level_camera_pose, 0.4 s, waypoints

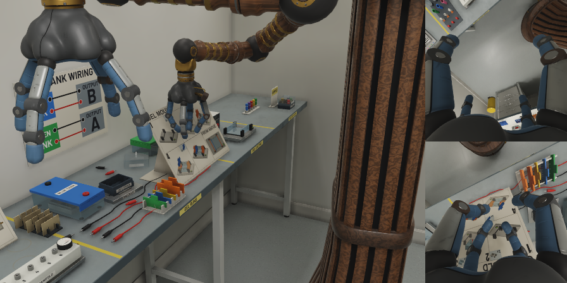R -99 481 1436, 0 100 3, -99 -1 12, 45, tips 0 -32 179, 60 0 179, 0 33 179, -25 0 179. L -213 203 624, 0 100 0, 27 0 96, 195, tips 0 110 179, 110 0 179, 0 -110 179, -110 0 179. Base. Camera 702, -1 35 94, 100 2 0
R475620609500600503401499512045t500500500i500500500m500500500r500500500 L447551406500600500527500596195t500500500i500500500m500500500r500500500 B500500500

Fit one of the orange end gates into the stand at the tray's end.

R465628588500600501407500536045r501500500
